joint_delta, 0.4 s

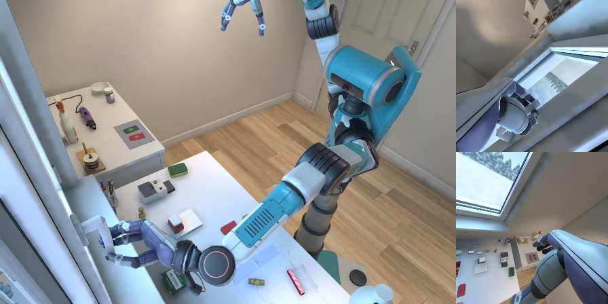R joints 154 -5 -104 37 -62 101 -139, 447 59 1621, 0 0 -100, 100 0 0, 93, tips 15 -10 122, 21 103 119, 4 105 123, -13 105 119, -28 101 98. L joints -41 136 -30 51 -85 -58 158, 623 688 1371, 87 50 0, -50 87 0, 16, tips 17 -45 117, 22 -77 124, 3 -75 126, -13 -76 122, -28 -73 108. Torso joints 506. Camera 369 975 1947, 8 -74 -66, -99 -15 5

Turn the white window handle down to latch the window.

R501499500498500501500500 L604492520623458550424538t498535504i499494499m501494497r501495498l501491498
